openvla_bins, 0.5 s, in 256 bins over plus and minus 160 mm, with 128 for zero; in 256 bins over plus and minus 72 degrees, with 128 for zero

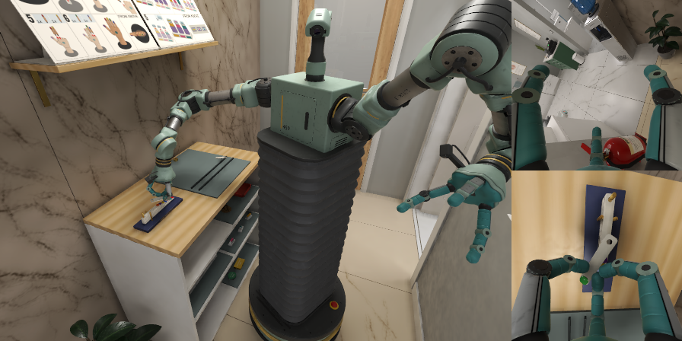R -393 113 1100, -16 91 38, -68 -38 62, 10, tips 0 -20 134, 10 7 130, -5 5 131. L 354 97 498, -78 60 -19, -37 -19 91, 142, tips 0 82 147, 71 -41 147, -71 -41 147. Base. Camera 732, -1 -86 -51

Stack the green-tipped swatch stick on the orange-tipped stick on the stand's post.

101 143 106 135 111 94 0 128 128 128 128 128 128 128 128 128 128 128 128 128 128 128 255 128 128 128 128 128 128 128 128 128 128 128 128
